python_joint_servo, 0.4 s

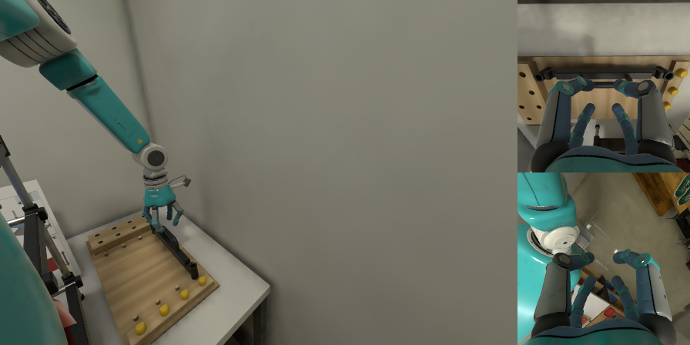R joints 146 66 -20 114 21 113 143, -81 -306 771, -1 -19 -98, -100 0 1, 40, tips 0 -27 123, 27 0 123, 0 27 123, -27 0 123. L joints 59 83 -120 83 -67 28 -48, 304 602 126, 0 0 -100, 71 -71 0, 42, tips 0 27 123, 27 0 123, 0 -28 123, -27 0 123. Torso joints 666. Base. Head 43 23. Camera 143 63 497, 67 63 -39, 68 -73 0
right.servo_j([2.546, 1.152, -0.346, 1.981, 0.372, 1.979, 2.495])
right.gripper.move(0.040)
right.move_thumb(0.000, -0.027, 0.123)
right.move_index(0.027, 0.000, 0.123)
right.move_middle(0.000, 0.027, 0.123)
right.move_ring(-0.027, 0.000, 0.123)
left.servo_j([1.038, 1.444, -2.096, 1.441, -1.164, 0.487, -0.840])
left.gripper.move(0.042)
left.move_thumb(0.000, 0.027, 0.123)
left.move_index(0.027, 0.000, 0.123)
left.move_middle(0.000, -0.028, 0.123)
left.move_ring(-0.027, 0.000, 0.123)
torso.move(0.666)
base.move(0.000, 0.000, 0.000)
head.move(0.749, 0.401)

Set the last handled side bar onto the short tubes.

left.servo_j([1.020, 1.428, -2.088, 1.423, -1.156, 0.476, -0.848])
left.move_thumb(0.000, 0.028, 0.123)
head.move(0.746, 0.401)
